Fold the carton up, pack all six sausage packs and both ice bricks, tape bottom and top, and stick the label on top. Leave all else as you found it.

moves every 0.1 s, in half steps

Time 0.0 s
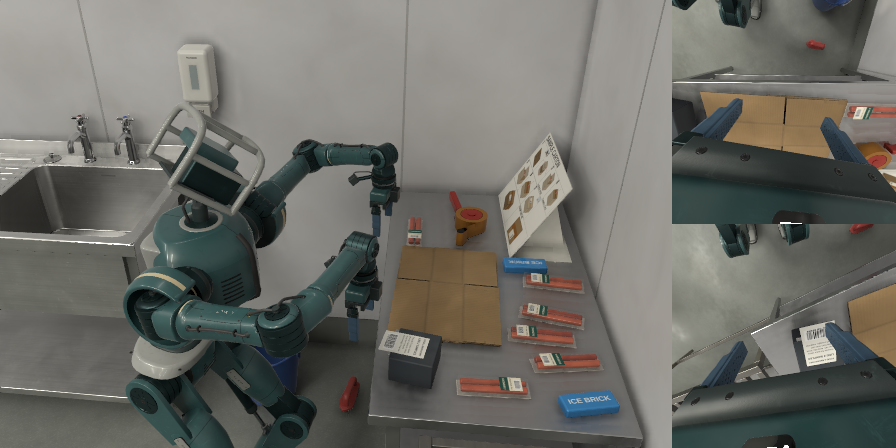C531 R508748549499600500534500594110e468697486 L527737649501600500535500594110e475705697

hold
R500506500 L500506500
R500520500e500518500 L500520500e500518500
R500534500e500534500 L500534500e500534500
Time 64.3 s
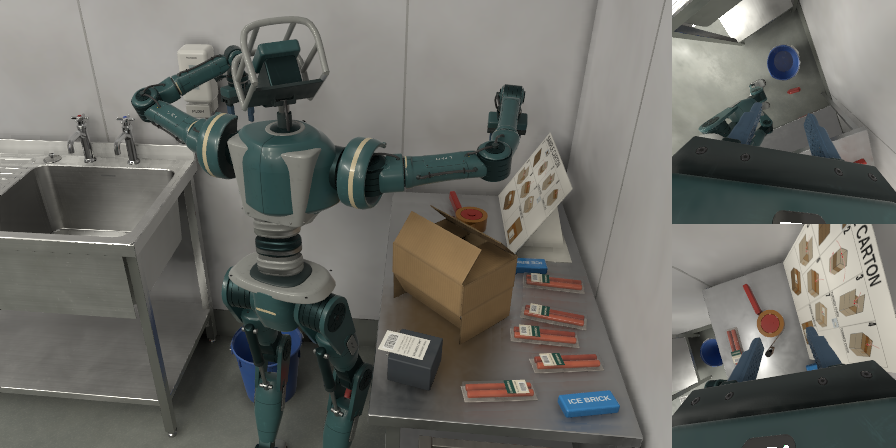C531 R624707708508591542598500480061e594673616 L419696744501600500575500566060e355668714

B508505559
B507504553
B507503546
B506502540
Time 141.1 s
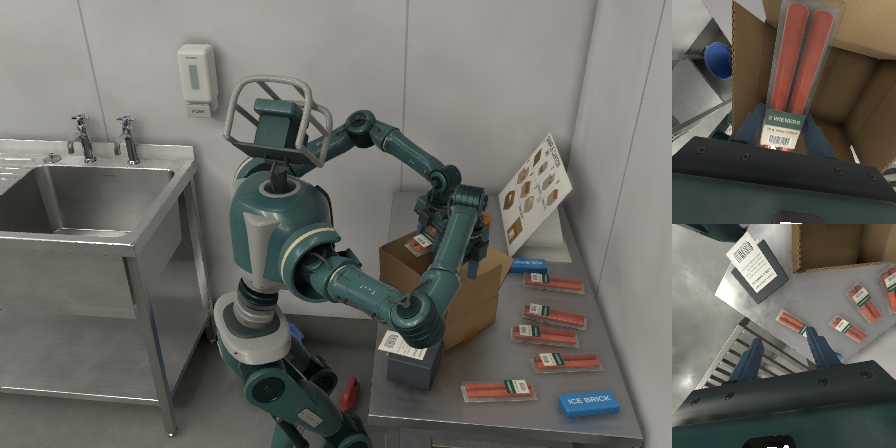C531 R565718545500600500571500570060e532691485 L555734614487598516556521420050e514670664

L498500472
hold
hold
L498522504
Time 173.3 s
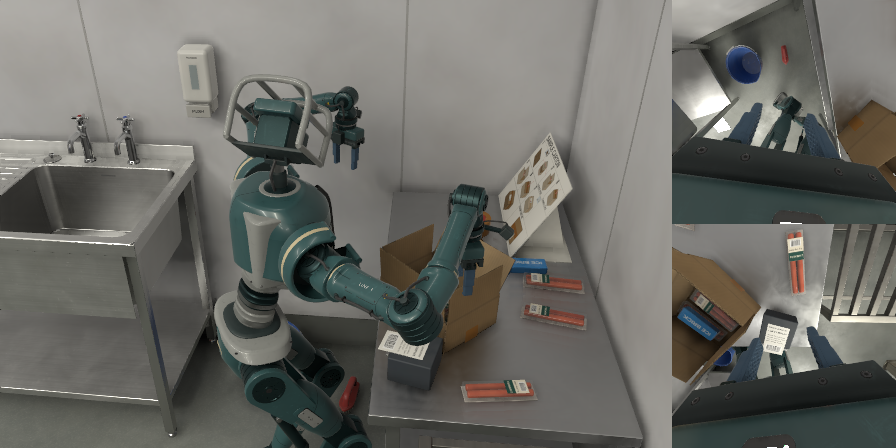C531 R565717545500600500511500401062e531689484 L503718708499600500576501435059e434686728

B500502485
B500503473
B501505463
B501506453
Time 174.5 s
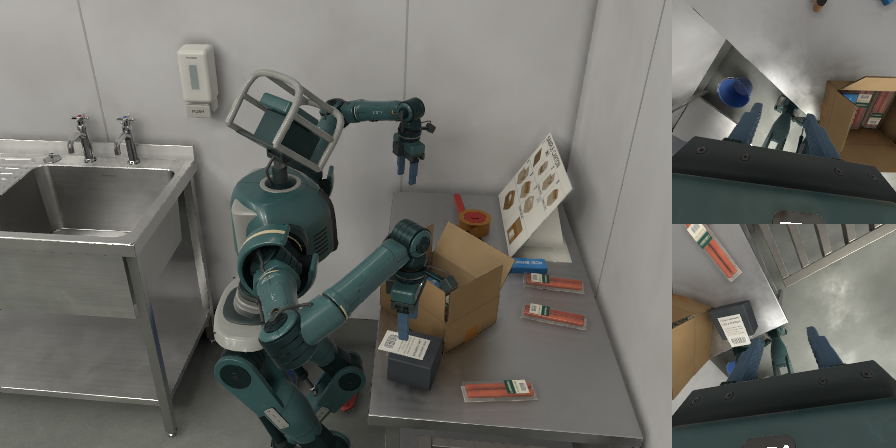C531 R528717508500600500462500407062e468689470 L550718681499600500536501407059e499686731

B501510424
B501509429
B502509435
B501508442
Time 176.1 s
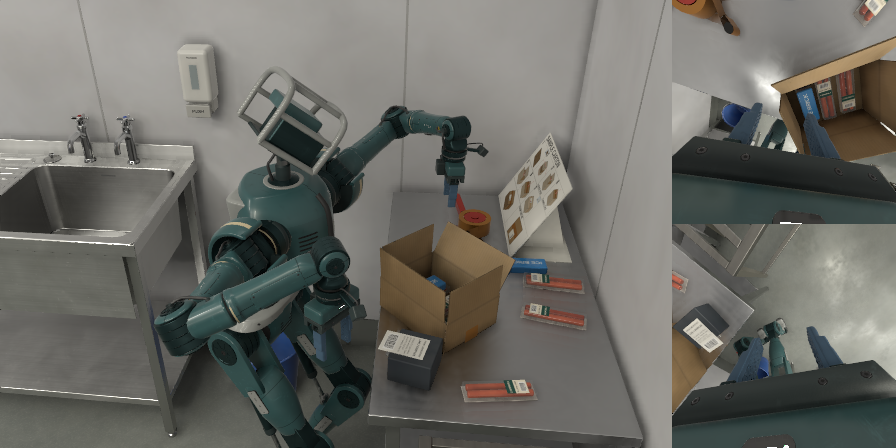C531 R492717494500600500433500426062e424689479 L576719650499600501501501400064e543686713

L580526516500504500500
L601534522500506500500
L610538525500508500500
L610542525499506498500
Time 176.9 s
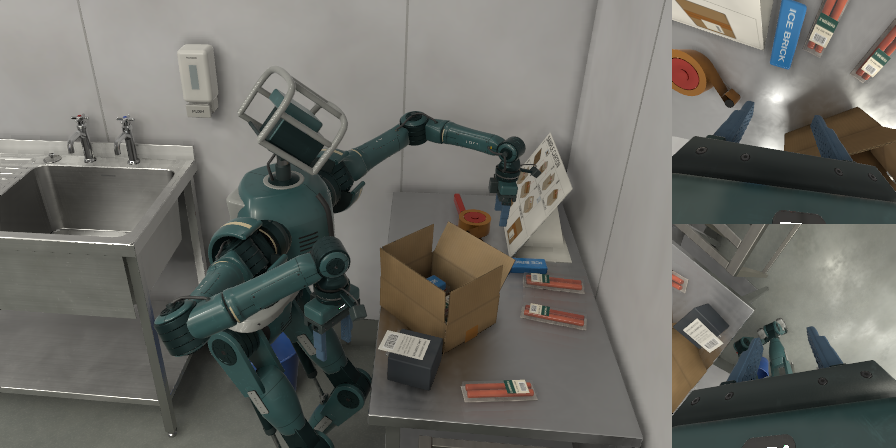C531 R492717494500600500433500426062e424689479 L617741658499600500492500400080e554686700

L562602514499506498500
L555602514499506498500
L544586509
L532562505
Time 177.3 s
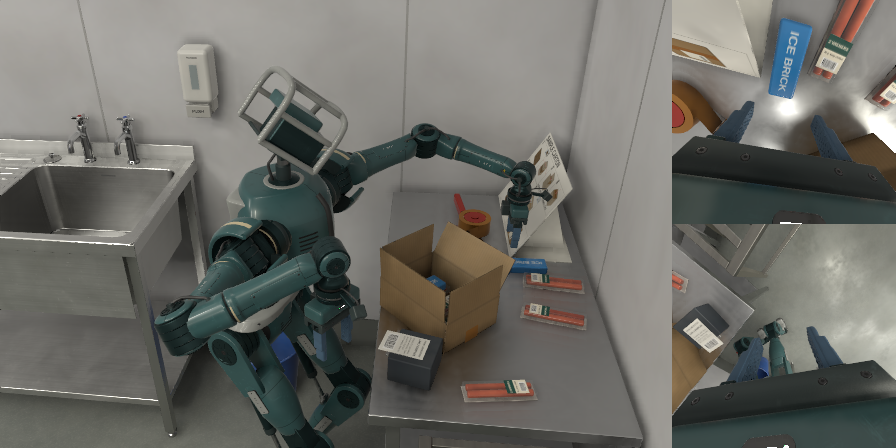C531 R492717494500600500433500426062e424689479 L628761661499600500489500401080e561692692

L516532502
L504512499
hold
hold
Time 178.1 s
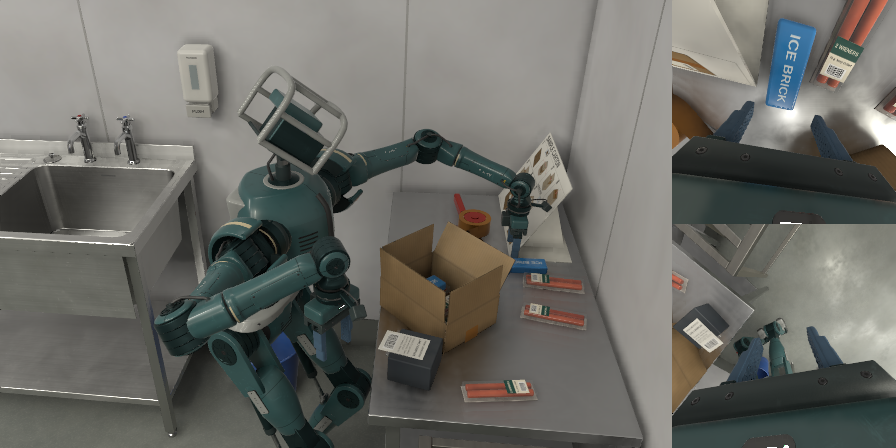C531 R492717494500600500433500426062e424689479 L629770661500600500488500401080e562696691

L497560499
L499558498
L500552500
L500544500
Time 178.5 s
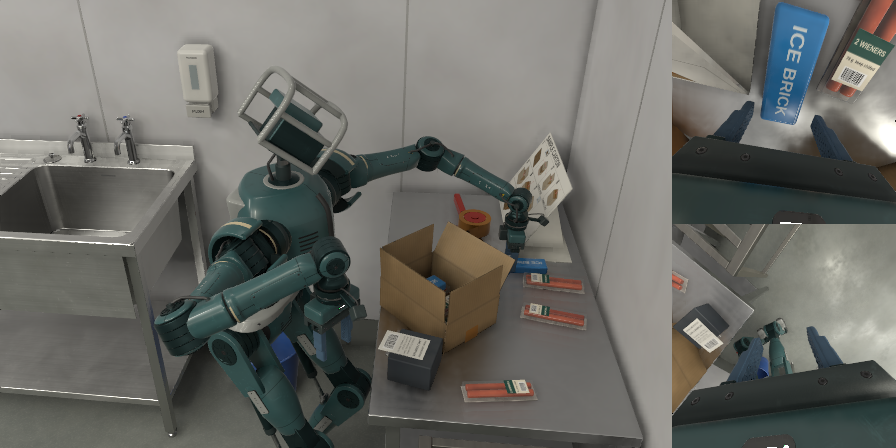C531 R492717494500600500433500426062e424689479 L629782661500600500488500401080e564701689

L500540500e507510488
L500536500
L500522500
hold
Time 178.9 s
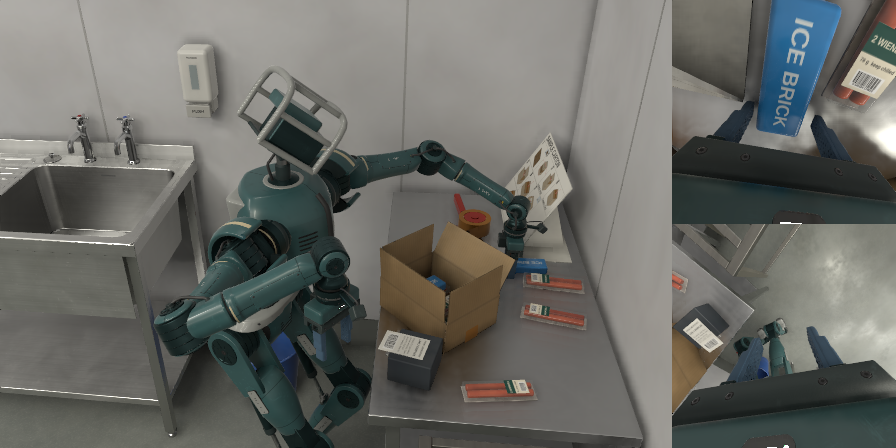C531 R492717494500600500433500426062e424689479 L629788661501600499488499401080e564704687

hold
L500504500502500499465
hold
hold
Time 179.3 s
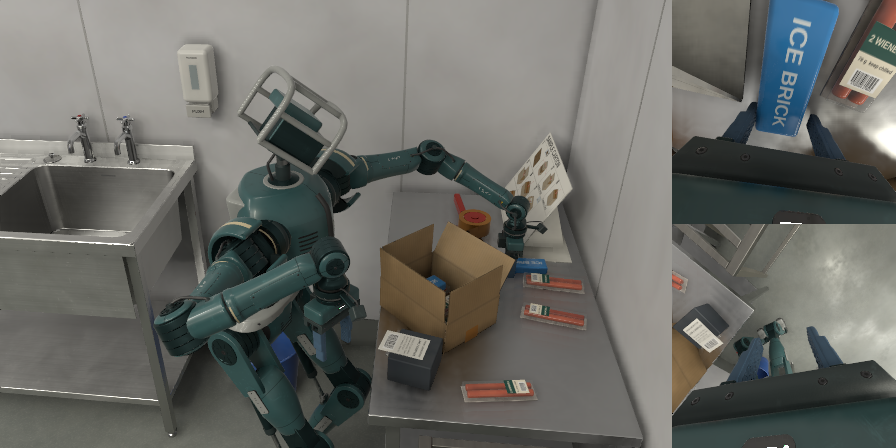C531 R492717494500600500433500426062e424689479 L629788661501600499488499401064e564704687

L499504503501500502500
hold
hold
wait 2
L499478503
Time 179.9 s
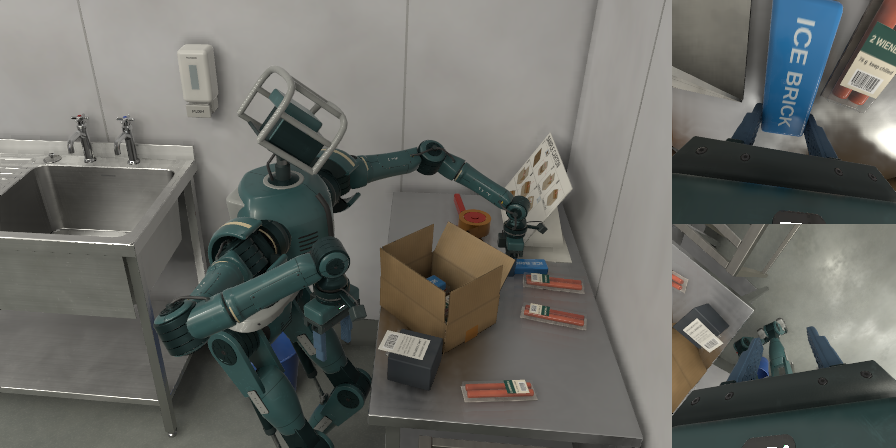C531 R492717494500600500433500426062e424689479 L629788661501600499488499401055e564704687

L500446500
L501404494500504500500
L498378494501514497500
L496372491499542496500
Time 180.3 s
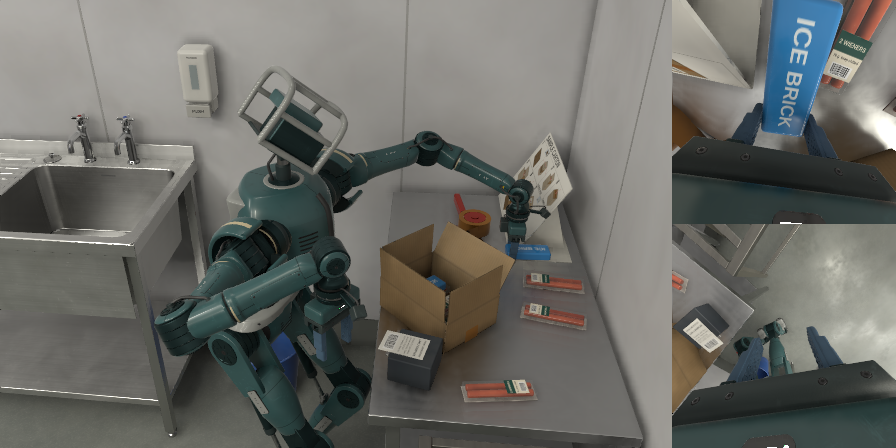C531 R492717494500600500433500426062e424689479 L628770660501600500483500401055e562696691

L495380489501568494500
L492384484501580494500
L487386480502584492500e482460517
L476392471502584492500
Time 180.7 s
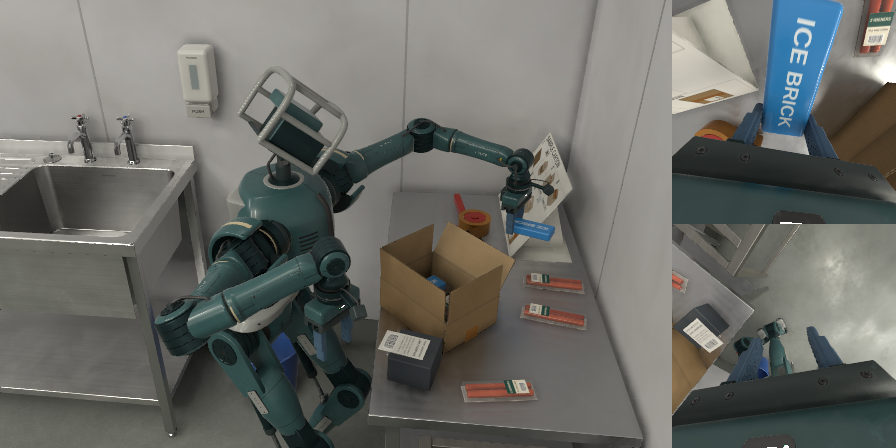C531 R492717494500600500433499426062e424689479 L626745657506600499434504425055e558688696

L462406458500584493500
L447436439501584494500
L431466426501582494500
L423490417500582493500
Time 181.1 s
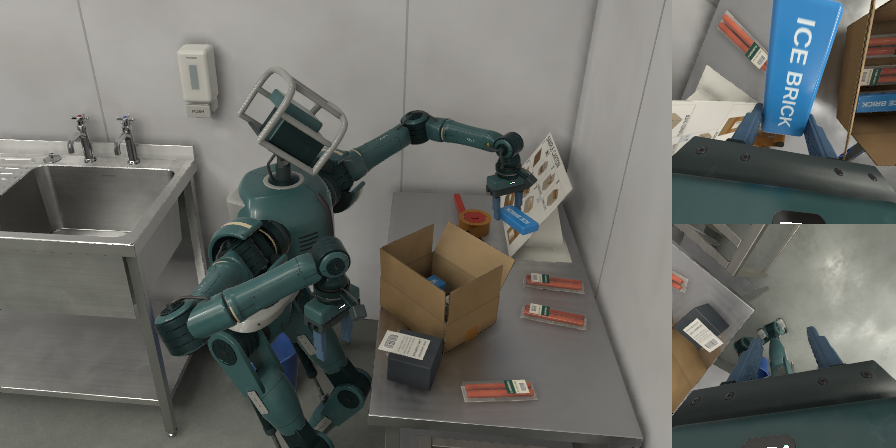C531 R492717494500600500433500426062e424689479 L615731645511599496403510478055e555684699

L419502414500584493500e497494502
L419506414500584493500e501492494
L419506414499582496500e505492489
L418508413499582496500
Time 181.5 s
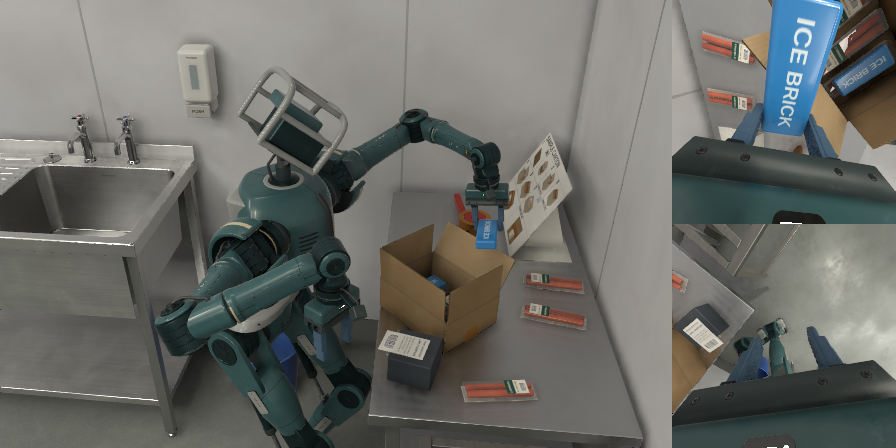C531 R492717494500600500433500426062e424689479 L598731627513599491409515539055e555683698

L418508413499582496500
L415508412499570496500
L420506416499552496500e519480453
L448504448499528498500
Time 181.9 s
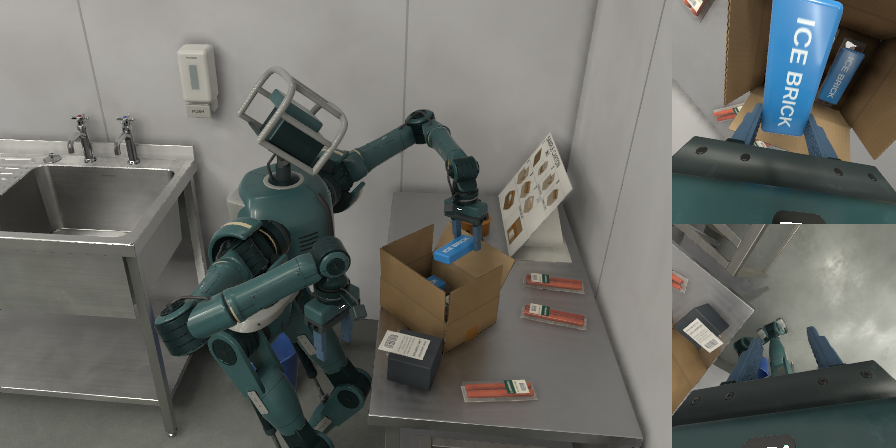C531 R492717494500600500433499426062e424689479 L580733609512598486441518578055e559680690

L481500482
hold
hold
L502518496
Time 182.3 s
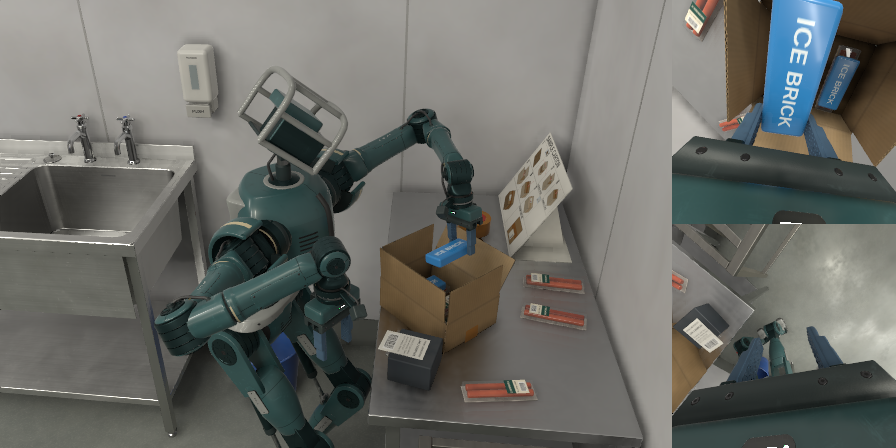C531 R492717494500600500433499426062e424689479 L578733607511598485444518581055e559679689

L503540493
L506564491
L508580490
L508588490
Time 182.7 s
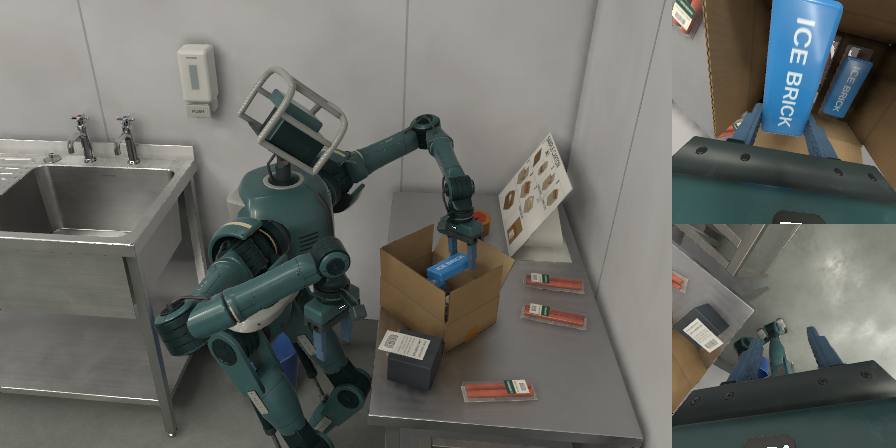C531 R492717494500600500433500426062e424689479 L579746605511598485443518580055e562684687

L508588490e515530483
L509588489e514526478
L510588486497500499500e515530476
L511586483e516534473
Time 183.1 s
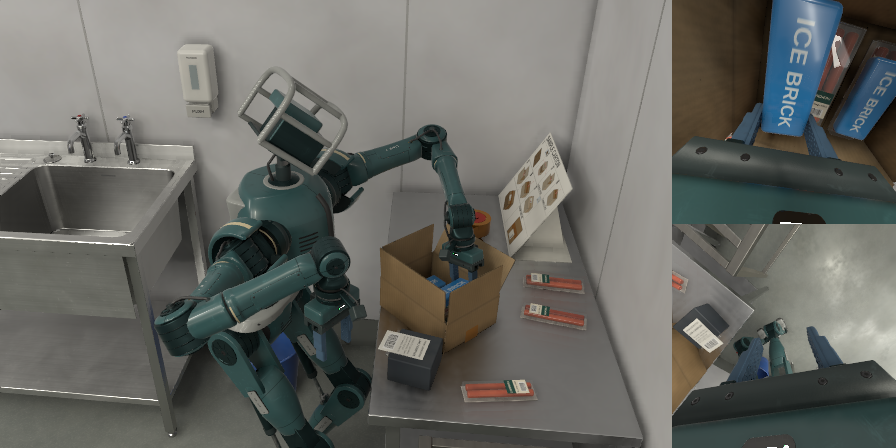C531 R492717494500600500433500426062e424689479 L581765602511598485443519580055e565690682

L511582483e516534466
L508560487
L504536492500500500510
L501514497500500500507
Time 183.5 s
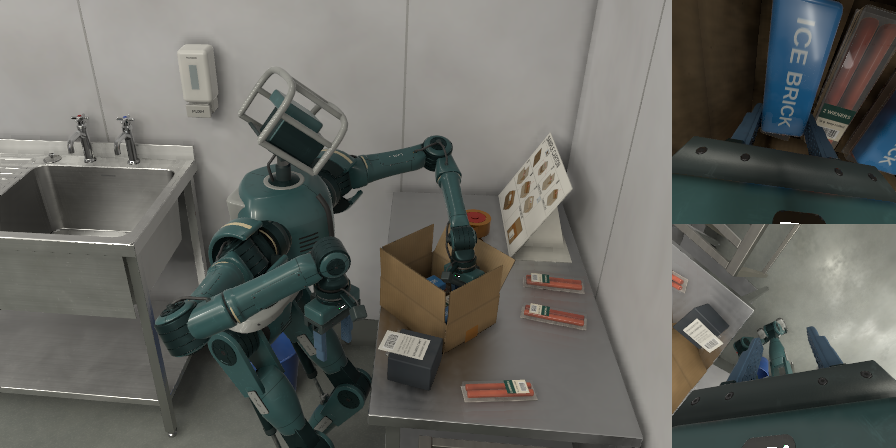C531 R492717494500600500433500426062e424689479 L583779600511598485443519580055e568696676

L500504500
hold
hold
hold
L496474505
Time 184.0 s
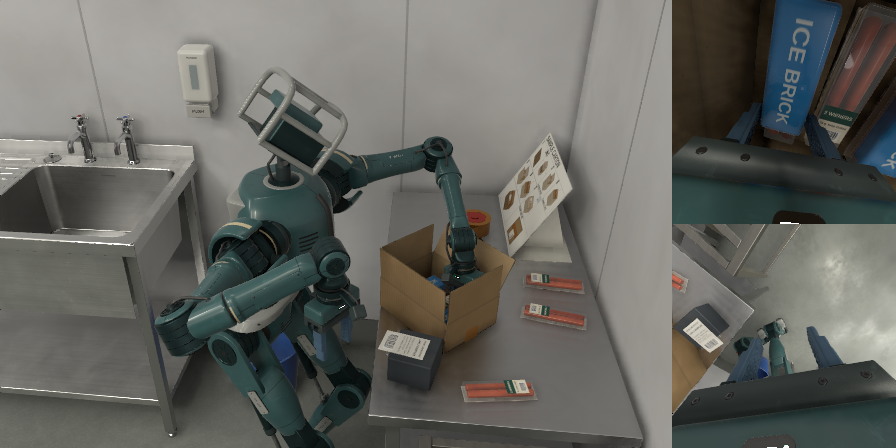C531 R492717494500600500433500426062e424689479 L583779600511598485443519580062e568696676

L494442509
L493406507
L492384506
L492372503e482450524
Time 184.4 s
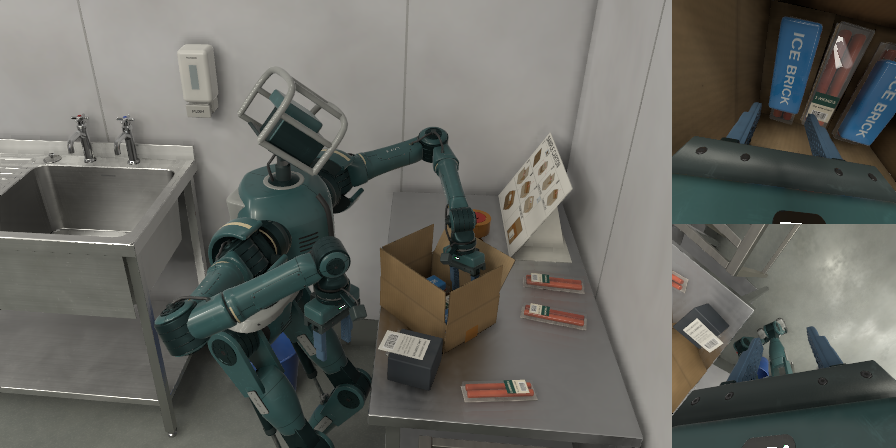C531 R492717494500600500433500426062e424689479 L582761601511598484443519580062e565689682

L494370502500502500500e481446515
L509374503502508496500e483448507
L533384502504518492521
L574420499508528487500
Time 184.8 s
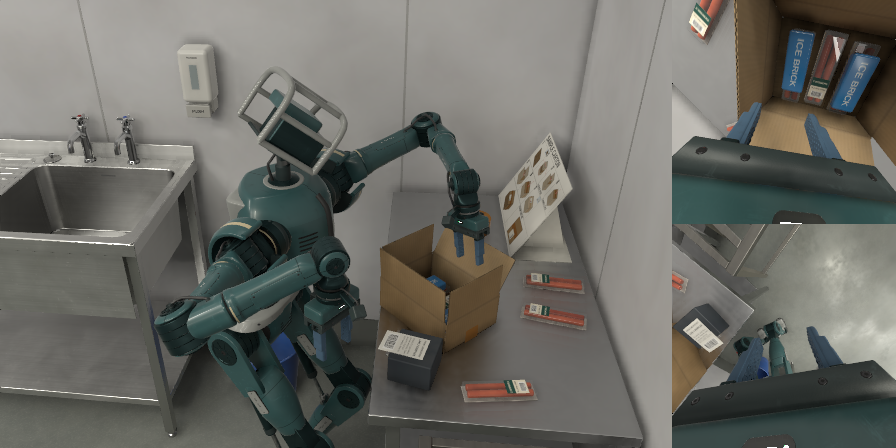C531 R492717494500600500433500426062e424689479 L582738602513598484447520583062e562679684

L609460495511536483500
L630490493512538482500
L635502494511538481500
L635506494511540481500e517510446
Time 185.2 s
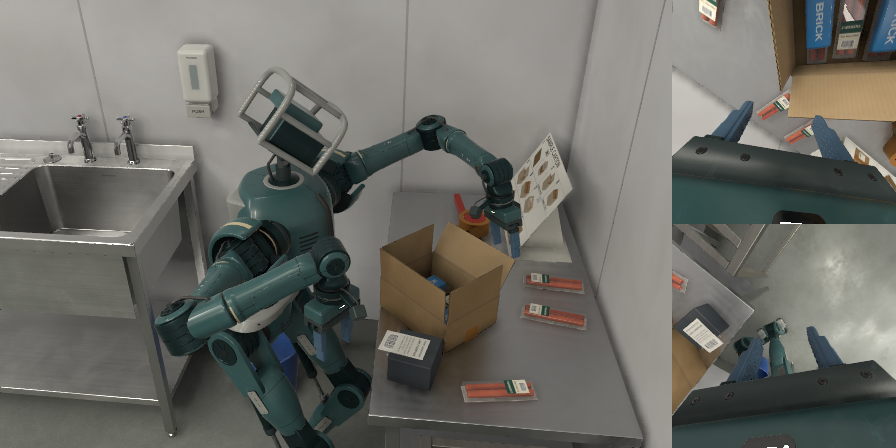C531 R492717494500600500433500426062e424689479 L609729601522597488476517596083e565680675

L634508492508540480500e518512440
L634512492510538479500
L631520492510538479500
L613550492510540479500
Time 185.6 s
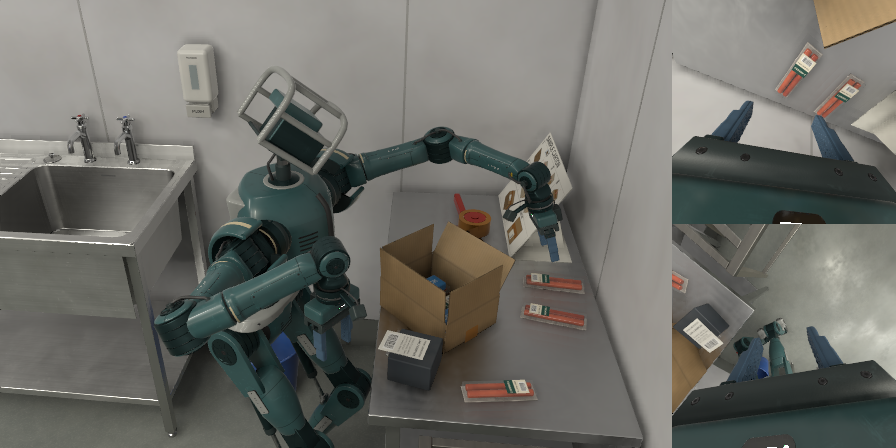C531 R492717494500600499433500426062e424689479 L634730600530595488503512599083e568684660

L586586496510540479500
L552614499508536480500
L522622500508528483500
L504604499505516489500
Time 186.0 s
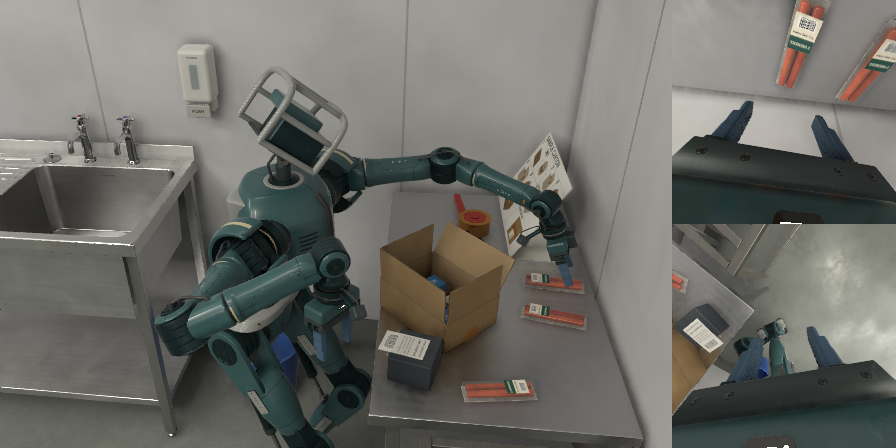C531 R492717494500600500433500426062e424689479 L650752599540590485532502595083e571696655

L500578500
L500542500
L500516500
hold
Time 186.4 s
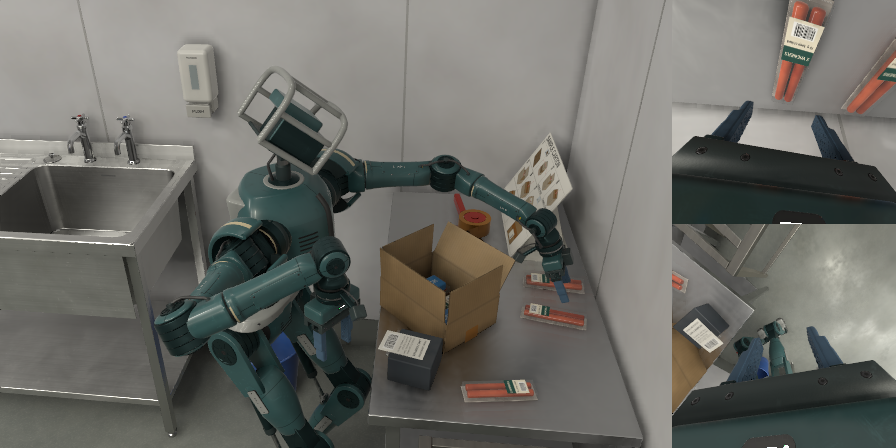C531 R492717494500600500433500426062e424689479 L650762599541590484535501594083e571701655

hold
L505514497501502497500
L511530495
L516550492501502497500
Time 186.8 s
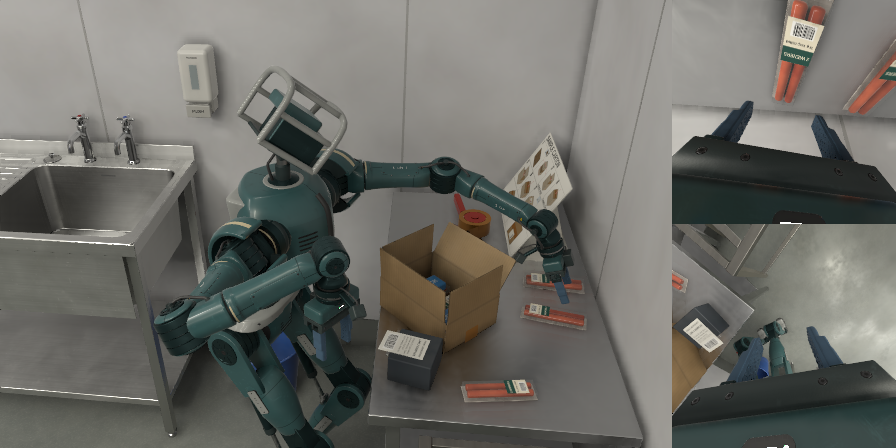C531 R492717494500600500433500426062e424689479 L650763599539590484536501593083e571703653

L521566488501502494500
L518572491
L513570494
L509562496
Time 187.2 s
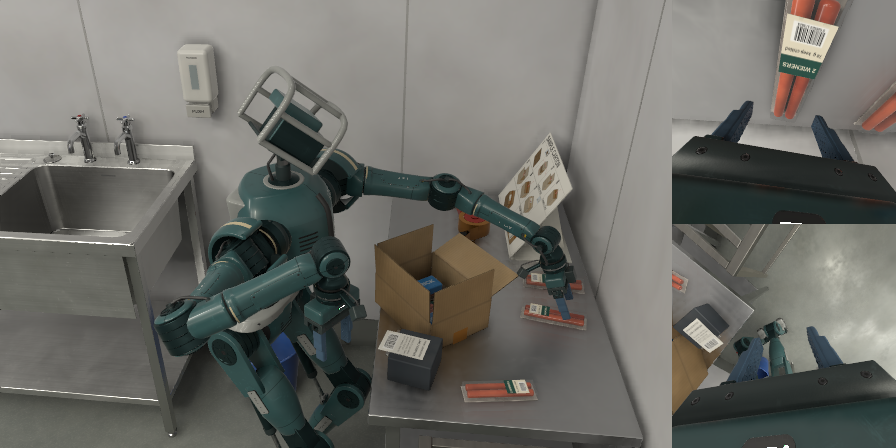C531 R492717494500600500433500426062e424689479 L653777597538591483538501592083e570712645

L506552498
L506546498
L504542499
L504528499
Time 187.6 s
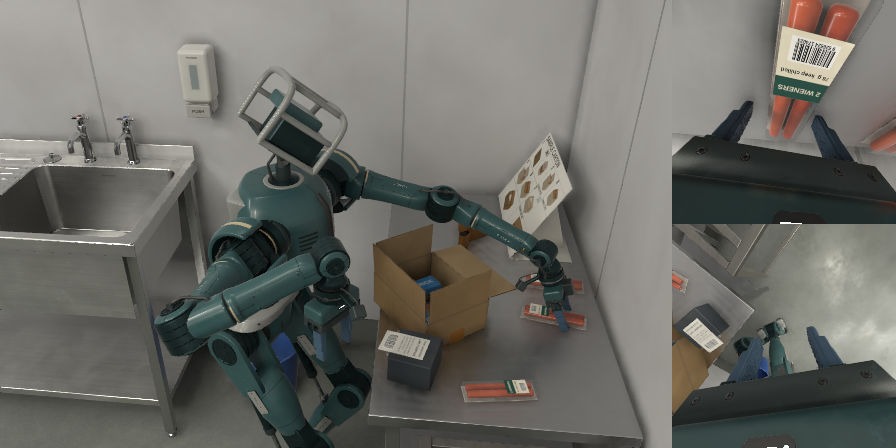C531 R492717494500600500433500426062e424689479 L654786597539590484538500593083e568718640

hold
L504514499499498496460
hold
hold
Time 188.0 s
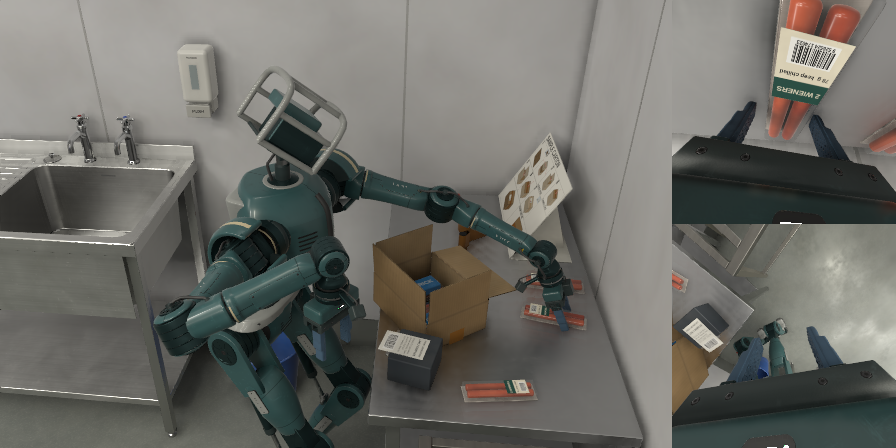C531 R492717494500600500433500426062e424689479 L654786597540590484537500593075e568718641

hold
hold
hold
hold
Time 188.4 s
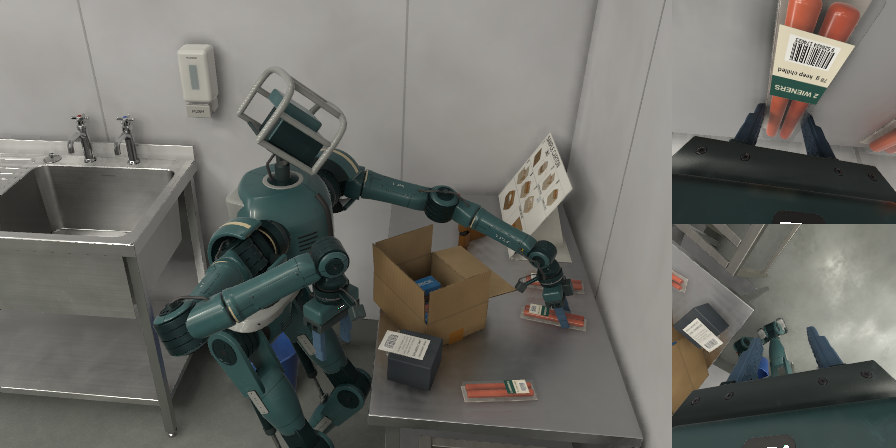C531 R492717494500600500433500426062e424689479 L654786597541590484537500593051e568718641

hold
hold
L503516498501500497490
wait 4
L503486498
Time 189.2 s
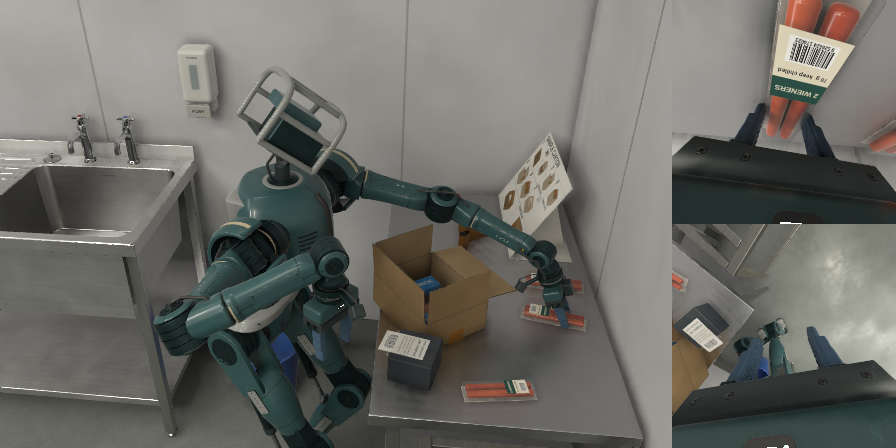C531 R492717494500600500433500426062e424689479 L654786597541590484537500593050e568718641

L503452498
L501404497
L493372500500496500500
L488360503497486507500
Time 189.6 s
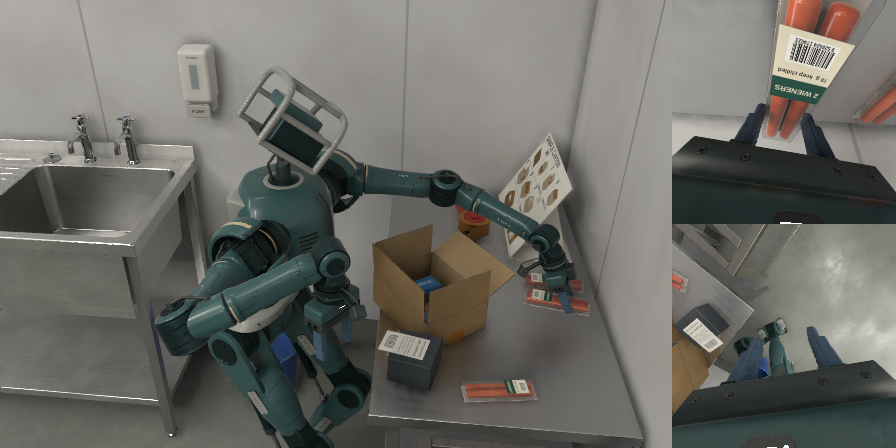C531 R492717494500600500433500426062e424689479 L653768596542589484537500593050e571707649

L482360505496476515500e498420511
L477362506495470518500e494422494
L470362506495470518500
L456368505495468518500
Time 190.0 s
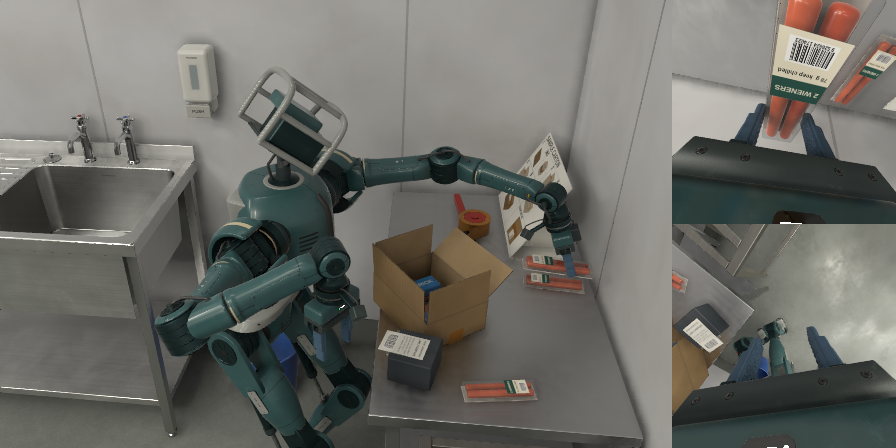C531 R492717494500600500433500426062e424689479 L648739598534593488518506598050e570690650

L439382509495468518500
L412420515497470517500
L391456520497472517500
L376484523498472518500
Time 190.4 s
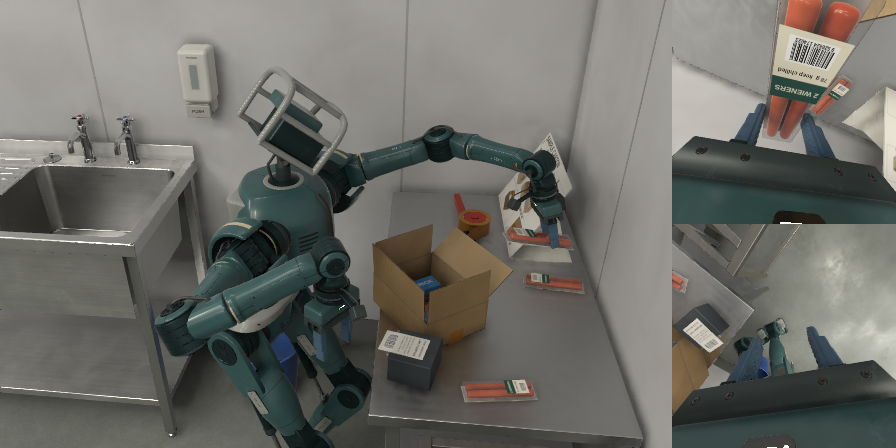C531 R492717494500600500433500426062e424689479 L630722601526596491495510599050e567679661

L364498523499470520500
L358504525502470521500e481482568
L356506526503470519500e479484559
L356506526504468521500e480488549
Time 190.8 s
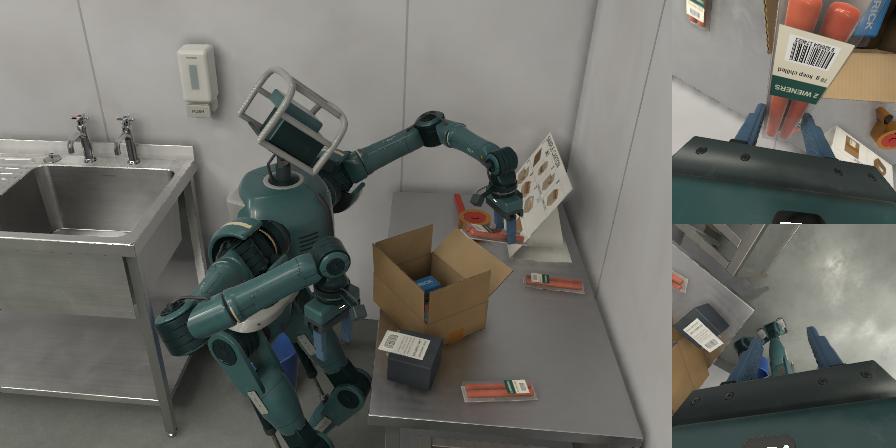C531 R492717494500600500433500426062e424689479 L601723606515599496472508596050e563675676

L356506526504468521500e483494543
L357506523505474518500e483494540
L359506522503480515500e483494535
L398504517501488509500
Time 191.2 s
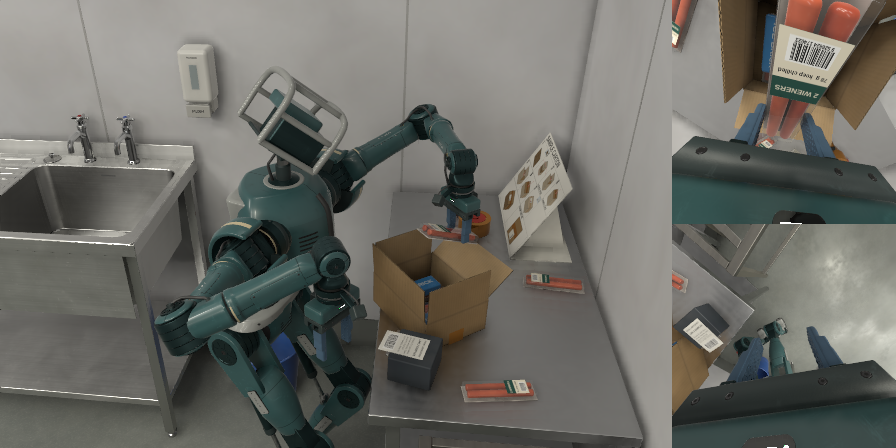C531 R492717494500600500433500426062e424689479 L571725611503600500454502589050e559674685

L455500508501494504500
hold
hold
L500522500
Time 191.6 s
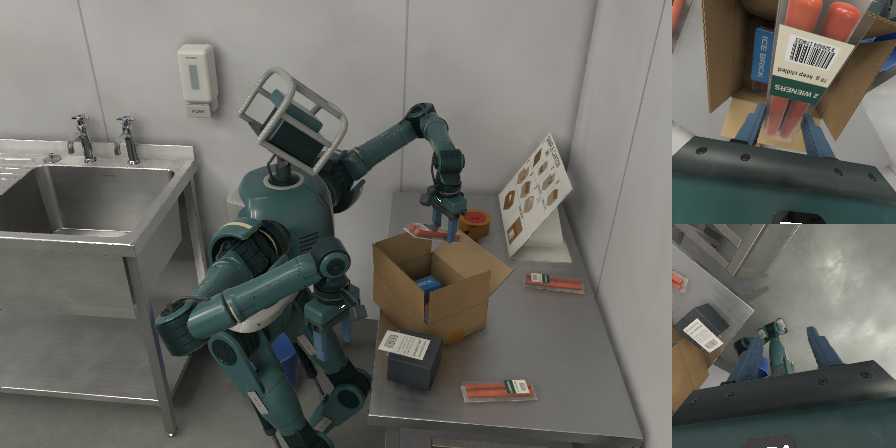C531 R492717494500600500433500426062e424689479 L565725612501600500452500587050e558674686

L498548501
L499578503
L501596502499500503500e513534501
L501606502e514534496
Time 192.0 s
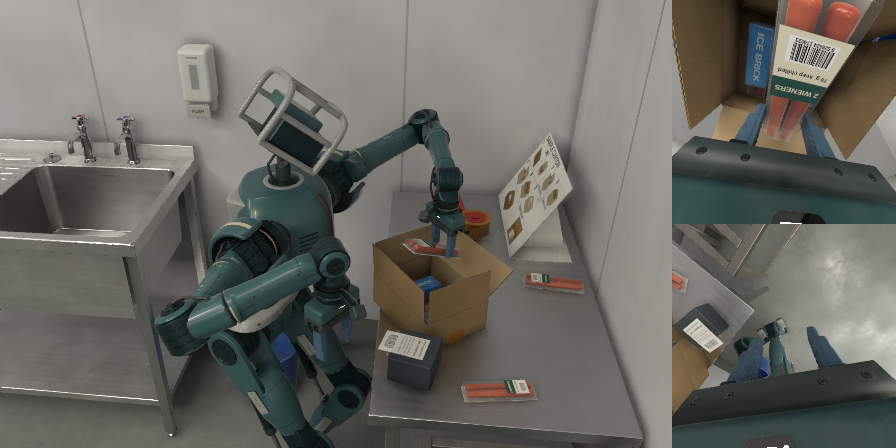C531 R492717494500600500433500426062e424689479 L565740612500600500452500588050e561679686

L501608502
L499608503
L499606503
L499606503
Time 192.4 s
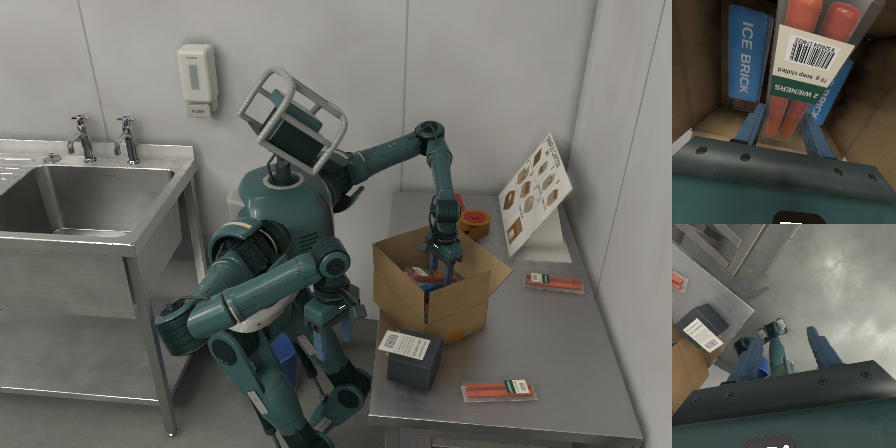C531 R492717494500600500433500426062e424689479 L566763612500600500452500588050e564688684

L498602501e514538481
L498574501498500501500e509524482
L498540501498500501510e504512492
L498522501499500503509e502512496
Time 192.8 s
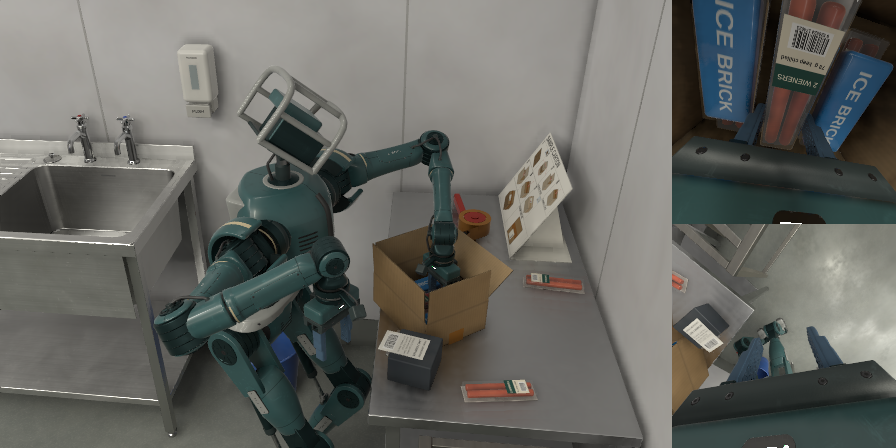C531 R492717494500600500433500426062e424689479 L566778612501600500452500588051e566694681

hold
hold
hold
hold
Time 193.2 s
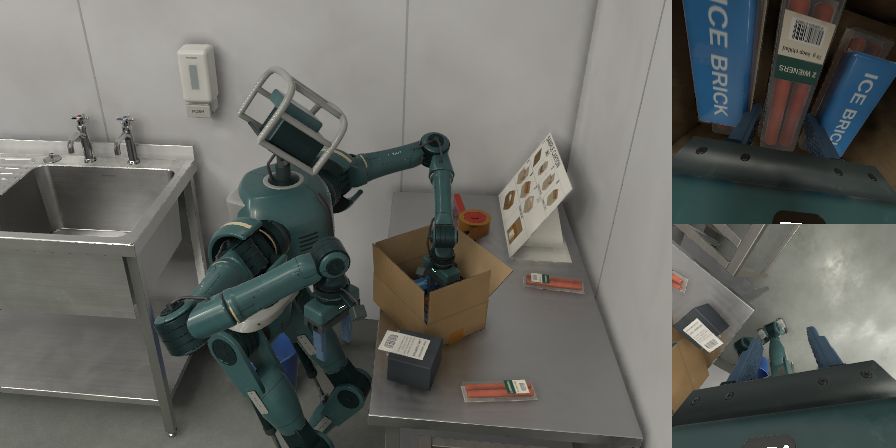C531 R492717494500600500433500426062e424689479 L566780613499600500452500588059e566695681

L500500500
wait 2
L500472500
L500440500
L501402497
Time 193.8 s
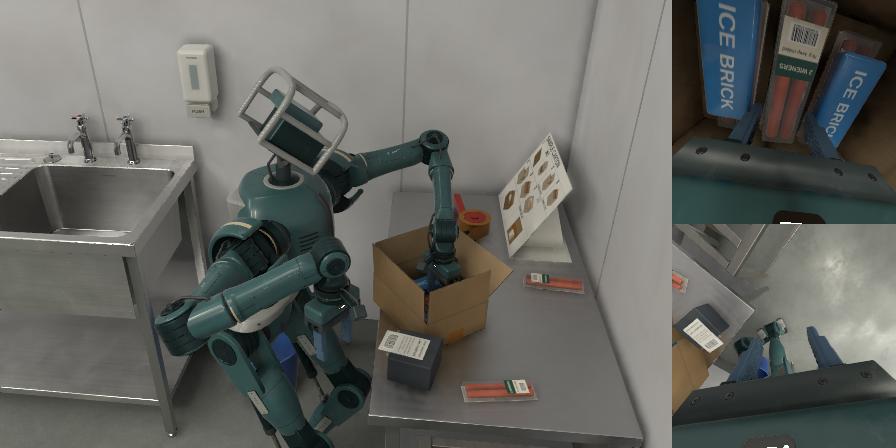C531 R492717494500600500433500426062e424689479 L566776613499600500452500588059e565693683

L498376497
L498362497e479442516
L502362499500496500500e478444514
L524370503493476500500e475458524
